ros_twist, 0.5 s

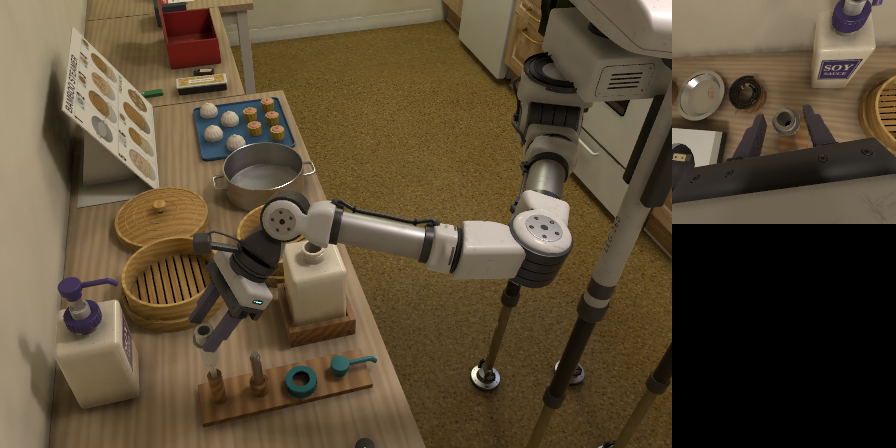R 880 326 1002, 61 26 -75, 39 -92 -1, 52. Base. Camera 747 929 1745, -8 -74 -67, -99 12 0

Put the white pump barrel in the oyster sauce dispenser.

twist: {linear: {x: 0.000, y: 0.000, z: 0.000}, angular: {x: 0.00, y: 0.00, z: 0.00}}
gripper: {position: 0.022}
cmd_vel: {linear: {x: 0.000, y: 0.000}, angular: {z: 0.000}}
